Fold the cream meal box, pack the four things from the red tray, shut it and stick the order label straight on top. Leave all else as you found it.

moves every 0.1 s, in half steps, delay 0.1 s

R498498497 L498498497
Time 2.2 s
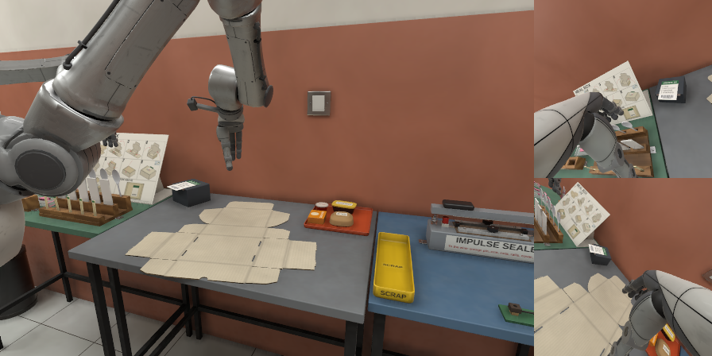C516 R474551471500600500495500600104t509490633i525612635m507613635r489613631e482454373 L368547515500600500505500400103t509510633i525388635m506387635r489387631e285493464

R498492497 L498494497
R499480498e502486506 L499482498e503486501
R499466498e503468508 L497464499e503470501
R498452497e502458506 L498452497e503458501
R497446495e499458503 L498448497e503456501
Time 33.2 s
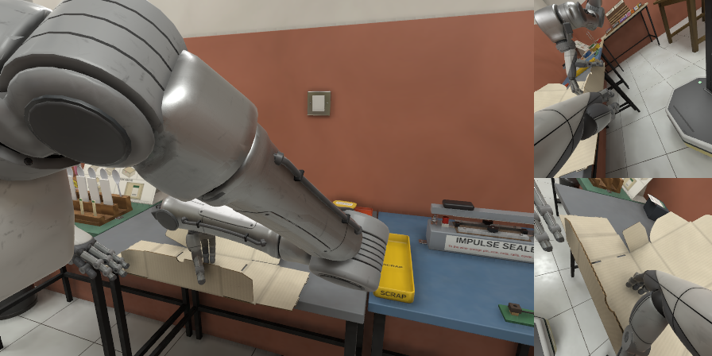C516 R459609423504596473487528595104t507474626i525627625m506632624r489628622e531560358 L383613426495600502402495520039t530396601i529345604m505335610r480343605e287552390

L553498568499512503500
R503510493m501492504 L568498556500510500500
R503510493493500500500m501491504 L575496541500510500500
L577496526500508500500
Rt500499500 L575498501503504501500
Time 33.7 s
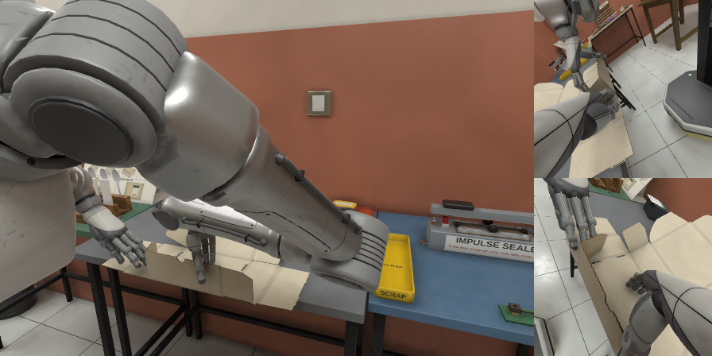C516 R459609423504596473487527595104t507474626i525627625m506630625r489628622e531561358 L396612444491600502406491532039t530396601i529345604m506336611r481344605e303555409

Rm501491504 L569498478502502499500
Rm502491504 L561496465i500498499m499499499
L548498463
Rt500501500m501490504 L527498475
Rm501490504 Li501499499
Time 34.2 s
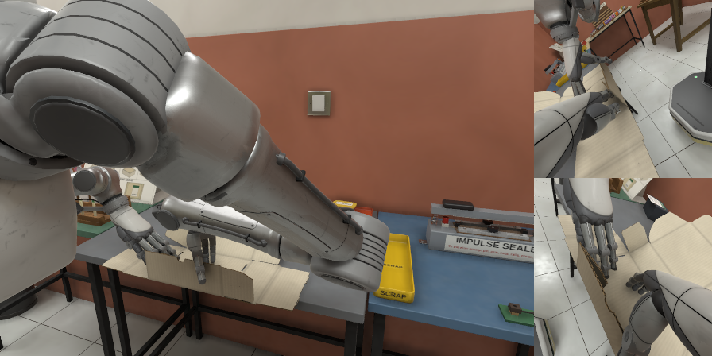C516 R459609423504596473487527595104t507473625i525627625m507630625r489628622e531561358 L413612440492600503407491534039t530396601i528345605m504334610r481344605e316562414

hold
L499500498i502499498
Li502498498
Li502499499
L482498512
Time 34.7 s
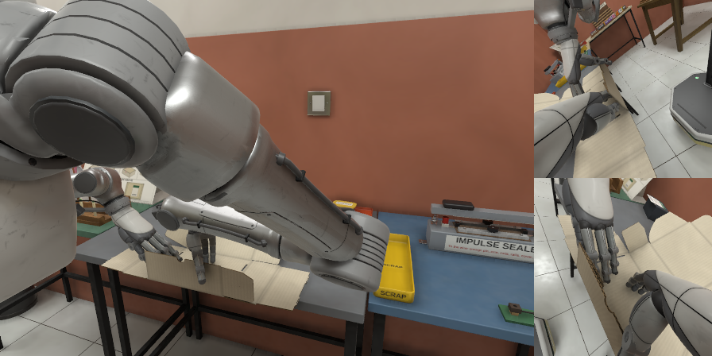C516 R459609423504596473486527595104t507474626i525627625m507628626r489628622e531561358 L414612439492600503406491534040t530396601i528344604m504334610r481344605e316562414

L447498540501500497500i503501500
Rm500492504 L417500553498494494500i502500500
Rt500499499 L402504541498486489500e430472463
L395510505496474483500i499500500e409482421
Rm500493503 L392516454496456476500
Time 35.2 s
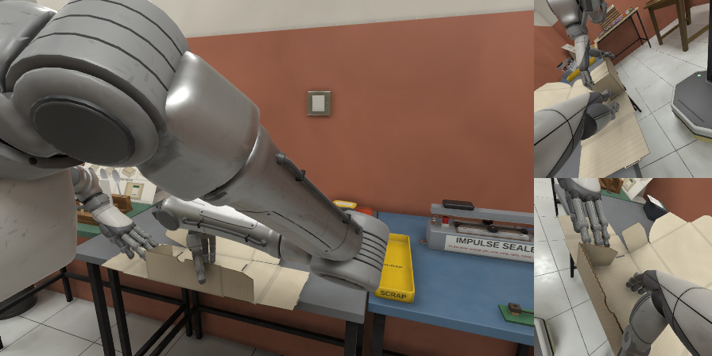C516 R459609423504596473486527595104t507475626i525627625m507627626r489628622e531560358 L396613448498600501404498527040t530396601i530344604m504334610r481343605e305556410

Rt500497499 L400526418497446471500m501500500
L418536398501444468500i499500500
Rm500494503 L440550396502444467500e452516290
Rt500498499m501494502 L463564397505444468500
L490574423508454476500
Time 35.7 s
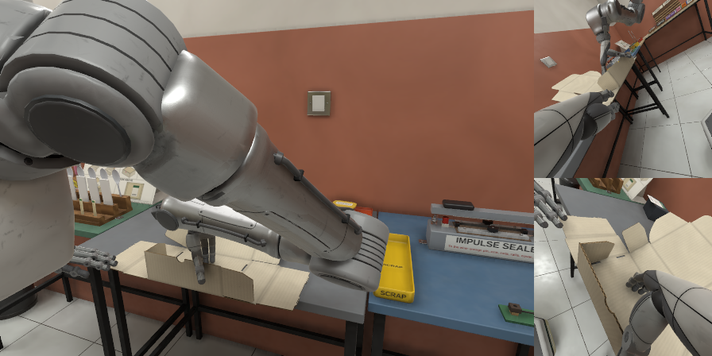C516 R459609423504596473486527595104t507473625i525627625m506628626r489628622e531560358 L375623425527596506406527478040t530396601i529345604m505334610r481343605e280555364

L519576461506472487500
L543558496503486493500
Rt500499500 L554526519
L554504527
Rm500496503 L552494528
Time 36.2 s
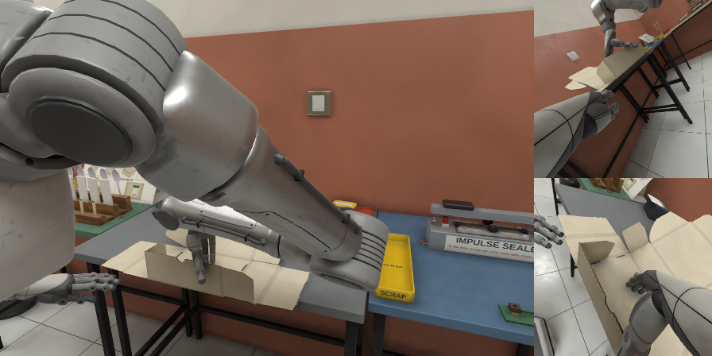C516 R459609423504596473486528595104t507472625i525627625m507626625r489628622e531560359 L383636421534593515416537462040t530396601i529345604m505334610r481343605e292568341

Rm500499501r500499500 L541480526501502502500e536534514
Rt500505502i500497501m500500501r500496503 L520462520499508503500e507510524
Rt500506502r500495504 L504444524499518506500
Rt499505502 L499434539497528509500m499499499
Rt499504502i500498501r500497502 L505430552496538512500
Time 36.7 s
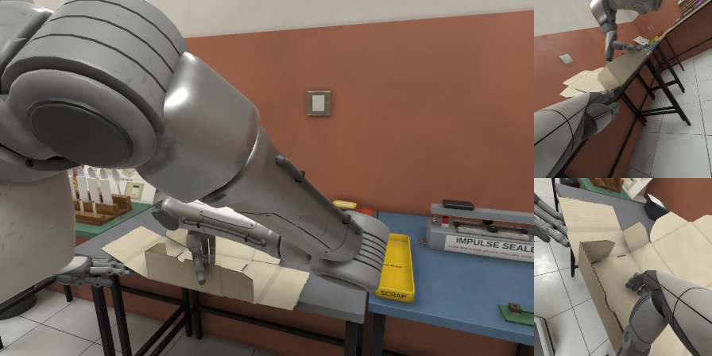C516 R459609423504596472486528595104t507475626i525625626m506628625r489624625e531561359 L389628428532594512411534470039t530396601i529345604m506336612r481344605e296573349

Rt499504502 L517424561497544514500m499498498e477442664
Rt499504501 L526420564497548514500e501444665
Rt499503501i500499501 L535420561496548512500m500499499
Rt499503501 L507426553498528511500i500497497
Rt499502501m501498502 L446444541499494513500i500499498m500498497
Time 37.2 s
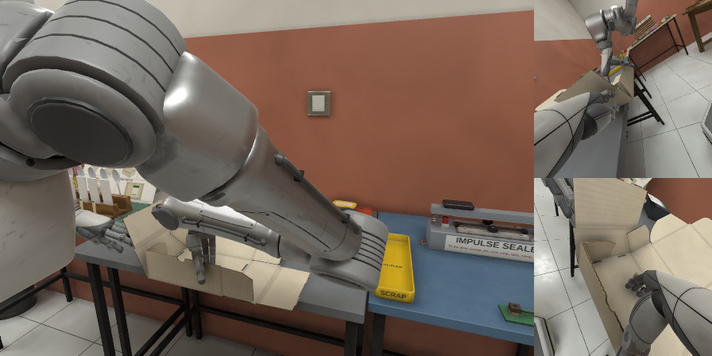C516 R459609423504596472487528595104t507477627i525624627m506628625r489622626e531561359 L394608445520598499402521508039t530396601i529345605m504336613r481344605e293559391

Rt499501500i500501500 L403458531497468514500i500499499m500498497
Rt499500500 L391462531496460515500i500500499
Rt499499499m501499501 L419472537487456509500
Rt499498499i500501499 L469484544474452498500i500501500
L509496549466452489500m500500501
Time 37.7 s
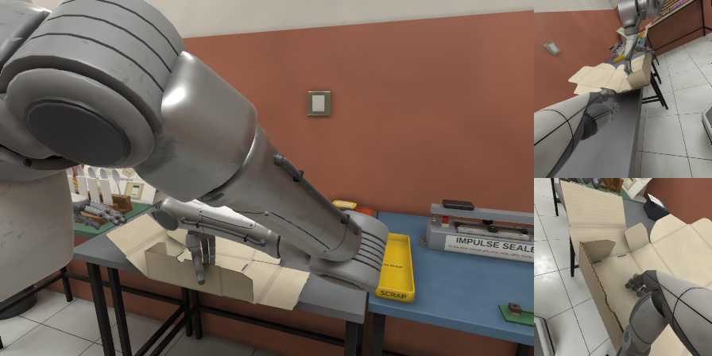C516 R459609423504596473487528595104t507476626i525624627m506629625r489622626e531561359 L371598454511599495404510475040t530396601i529345604m504334609r481343605e282544390

L528502549463452484500i500500501
L533504546462452482500
L533504543462454482500
Rt500502501i500500501 L535504542462454482500
Rt500502501 L535506542462452482500
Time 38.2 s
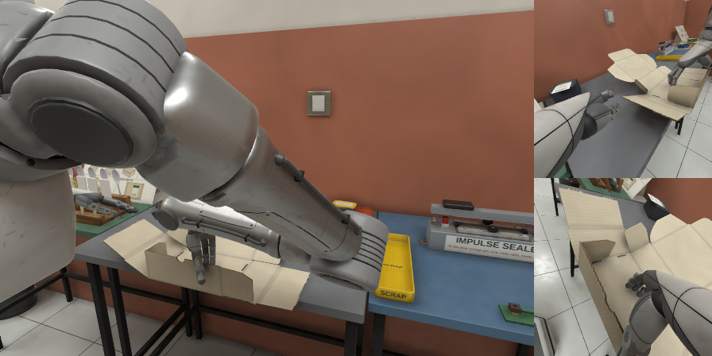C516 R459609423504596472487528595104t507474626i525625626m506628624r489622626e531561359 L379599466534589470426506433040t530396601i529345605m504334610r481343605e289552395

Rm501498502 L535508542463452481500
L537508541462452479500
Rt500499500 L537506541462452479500
Ri500500499m501499501 L535508539462452482500e545542503
Rt500499499 L535508539462452482500
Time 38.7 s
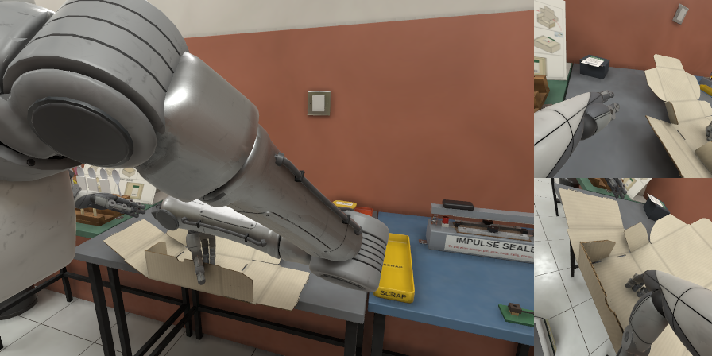C516 R459609423504596473487528595104t507475626i525625627m506628625r489622626e531561359 L389600478565566463462486409040t530396601i529345605m504334610r481343605e299561398

Rt500501500 L537508538462452482500
Rt500504502i500498501m501497502 L530506528471464486500
Rt499506502 L517502511488482493500
Rt499504502
Rt499503501
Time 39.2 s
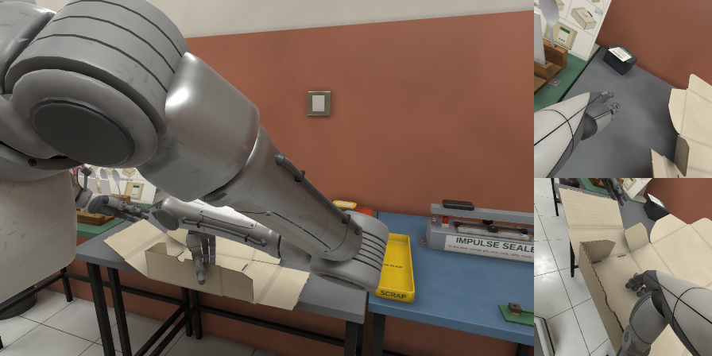C516 R459609423504596472487528595104t507476627i525625627m506628625r489622626e531561359 L396601486582549471488466407040t530396601i529345605m504334610r481343605e309569398

Rt499501501i500499501
Rt499500500m501498501
hold
Rt499503501m501498502 L503500498
Rt499504502i500498501
Rt499503501
Rt499502500i500499500 L502498499
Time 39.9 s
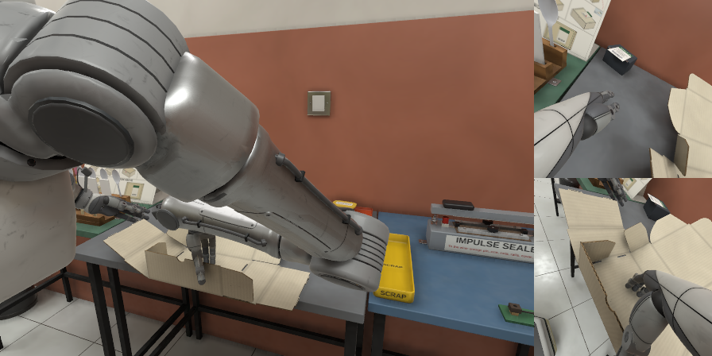C516 R459609423504596473487528595104t507476627i525625627m506628625r489622626e531561359 L397601486582550471488466407040t530396601i529345605m504334610r481343605e309570398

Rt499504501i500498501m500497502
Rt499504501 L502498499m500498497
Rt499503502r500499500 Lt498509510i500505506m500501501
Rt499503501i500498501r500499501 Lt491539529i499515515m501509509r502506507
Lt484576535i497532525m502531521r504516514
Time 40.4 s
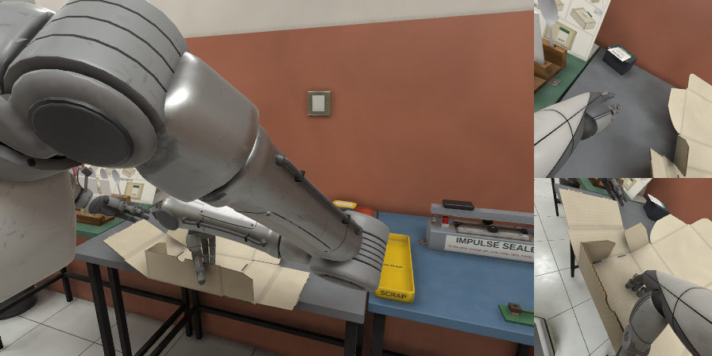C516 R459609423504596473487528595104t507477628i525624627m506628625r489622626e531561359 L397601486582550471488466407044t529401607i529348608m504334610r481344605e309570398

Lt482597521i497533522m502541520r506527519
Lm501538513r506530516
Rt499503501m501497502 Li499513506m500524506r504524511
Lt498517496r502515506
Lt499509498r500508503
